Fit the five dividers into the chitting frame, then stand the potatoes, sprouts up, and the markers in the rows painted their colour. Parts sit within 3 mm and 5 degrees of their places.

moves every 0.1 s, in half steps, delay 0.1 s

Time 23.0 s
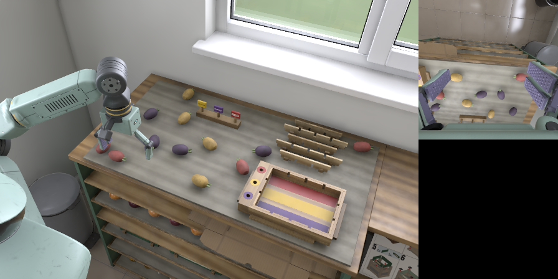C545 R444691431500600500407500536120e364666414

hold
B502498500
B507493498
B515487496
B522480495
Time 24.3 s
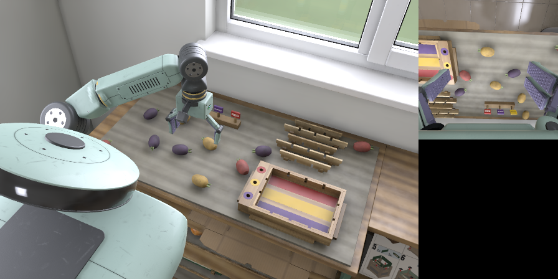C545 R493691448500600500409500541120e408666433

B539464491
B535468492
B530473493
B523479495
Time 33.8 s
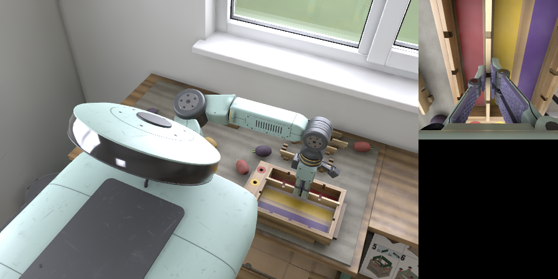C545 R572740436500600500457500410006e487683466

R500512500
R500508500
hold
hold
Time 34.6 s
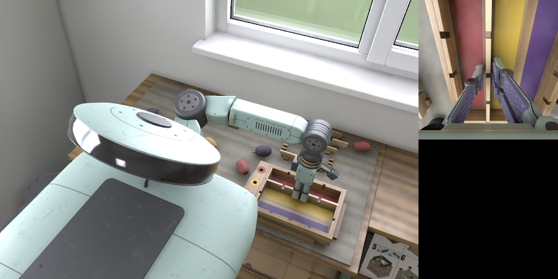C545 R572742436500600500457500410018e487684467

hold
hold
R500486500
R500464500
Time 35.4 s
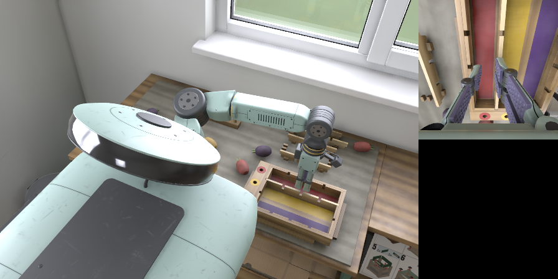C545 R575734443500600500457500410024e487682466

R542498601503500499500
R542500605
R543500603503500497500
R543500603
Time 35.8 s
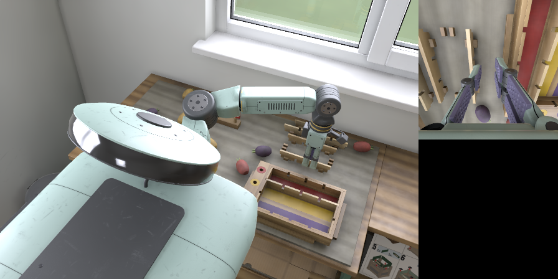C545 R584733465500600500457500410024e493684466

R544498606
R544498606504502500500
R544500606505502498500
R542502601
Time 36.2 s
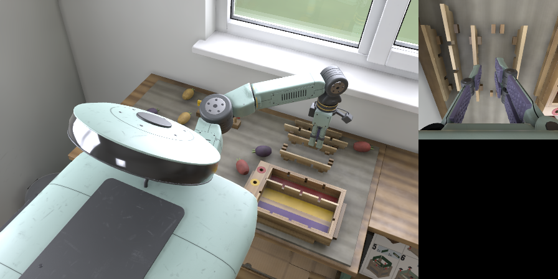C545 R593732488500600501456501410024e505687465

R533510581
R520520542
R508520517
hold
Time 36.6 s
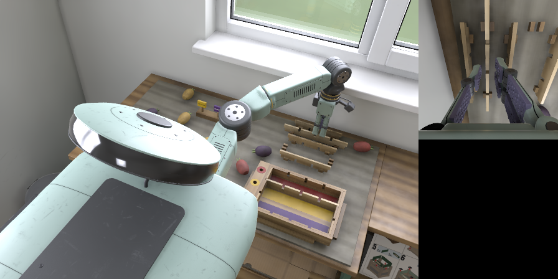C545 R599735502501600501456502410024e519690461

hold
R503500499503500499500
hold
R500500500
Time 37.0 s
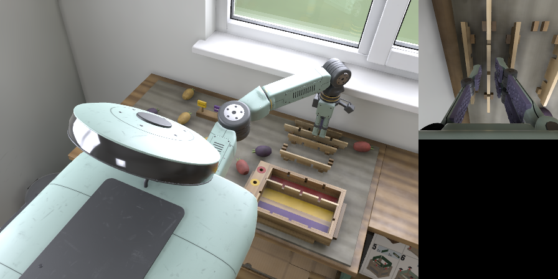C545 R599736502501600503456503410024e518691462

hold
R495510502
R481524507
R479536508
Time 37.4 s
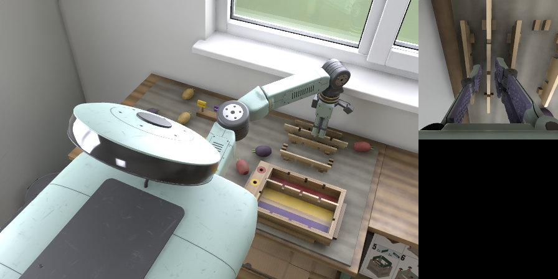C545 R598737503502600503456504410024e517691462

R489536506
R499526502
R500512500
hold
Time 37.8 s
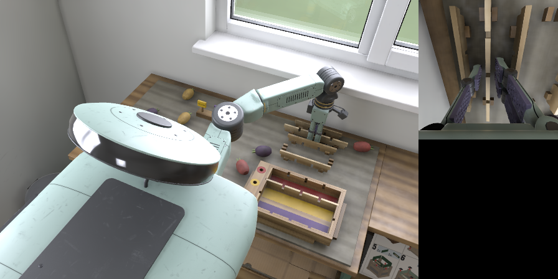C545 R596744504502600503456504410024e514694464

hold
hold
R500500500500500500476
hold
hold
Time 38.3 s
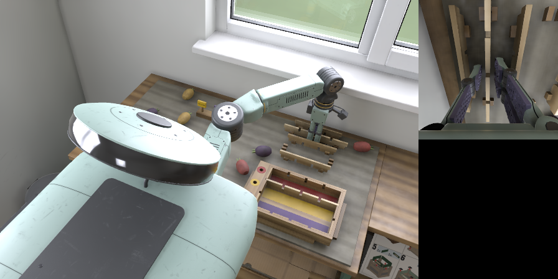C545 R596744504502600503456504410020e513694464

hold
hold
hold
hold
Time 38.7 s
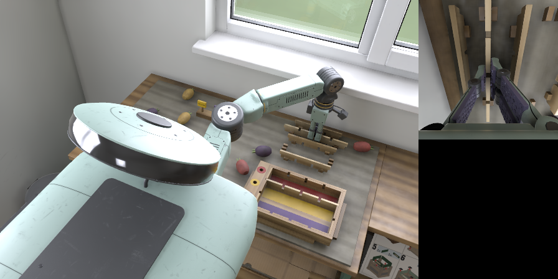C545 R596744504502600503456504410007e513694464

hold
R500498500
R500490500503500499500
R500478500506500496500
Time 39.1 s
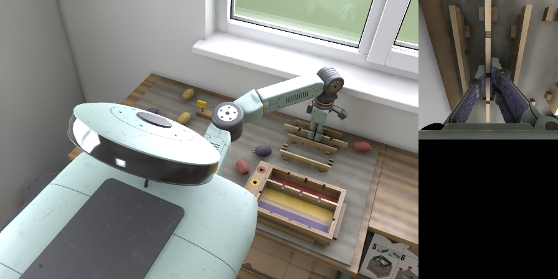C545 R596744504502600503456504410006e513694464

R499466497
R497460492
R489464471
R478470442499500502500
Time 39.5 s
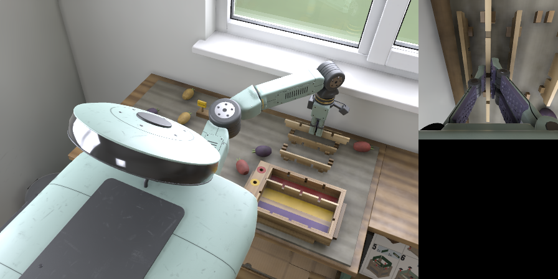C545 R595736502503600506456507410006e512690464

R470478418
R465484405497500503500
R461488398495500502500
R462488397495500502500
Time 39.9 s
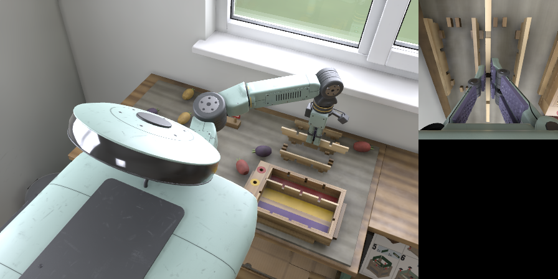C545 R589732484502600506456507410006e500686465

R462490397495500502500
R462490397495500502500
R463488395495500502500
R463488397494500504500
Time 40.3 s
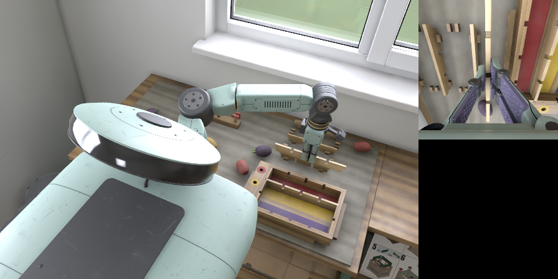C545 R580729462502600504456505410006e490682465

R462488397
R462488397495500502500
R462490397
R464494402495500502500e495490496
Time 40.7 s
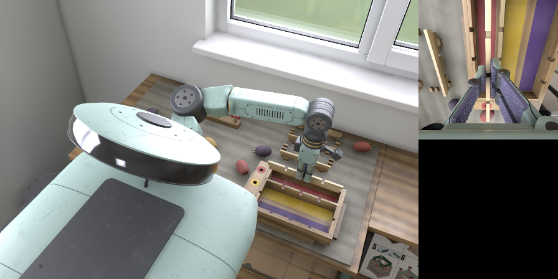C545 R572727439501600502456502410006e485677464

R470508418e505508504
R478524442e515538516
R489532466e515540516
R497532488
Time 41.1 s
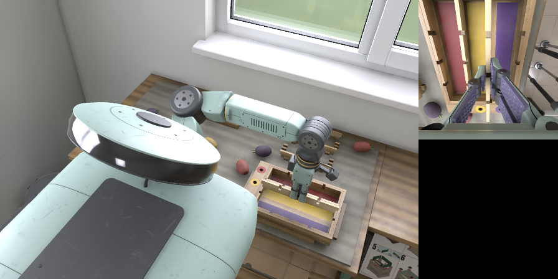C545 R566730424501600501456501410006e486679465

R499520497
hold
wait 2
R500502500
R500508500
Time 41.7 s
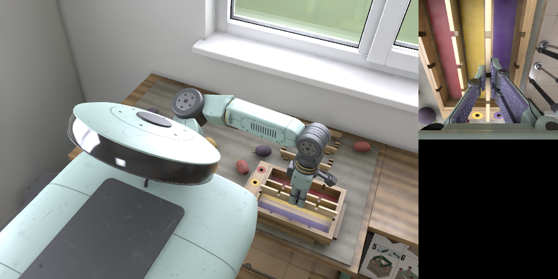C545 R566733423500600500456500410006e487682466

R500514500
R500516500
R500516500
R499514502
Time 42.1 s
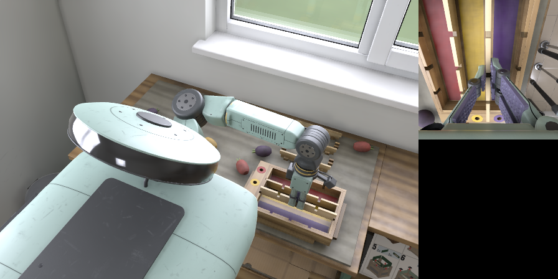C545 R566736423500600500456500410006e487683466

R501510503
R502508501
R499506497
hold
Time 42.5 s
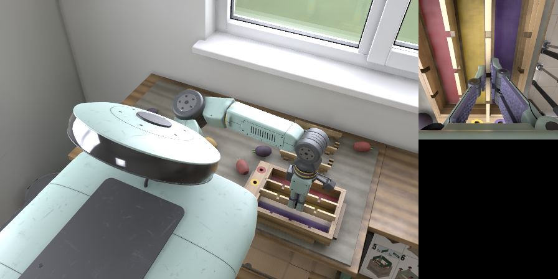C545 R566738423500600500456500410006e487685467

R499508497
R500508500
hold
hold
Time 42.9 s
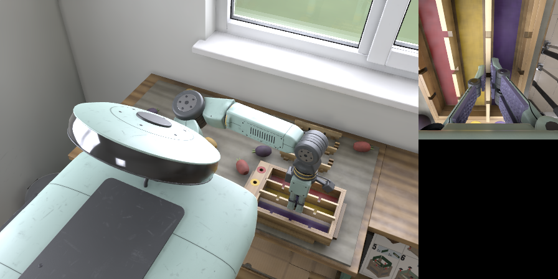C545 R565740423500600500456500410006e487685467

hold
R500506500
R500512500
R499512502
R500508500
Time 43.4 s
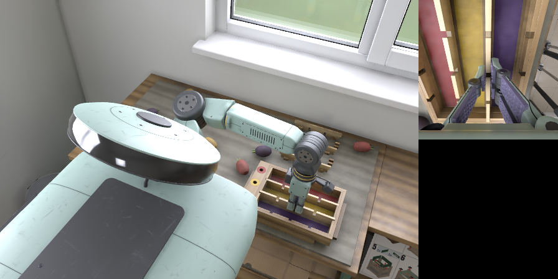C545 R565741423500600500456500410006e487686467

R500506500
hold
hold
R500502500499500502517
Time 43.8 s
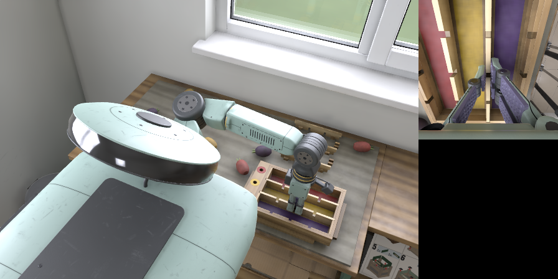C545 R565742423500600500456500410006e486686467

hold
R500502500
hold
hold
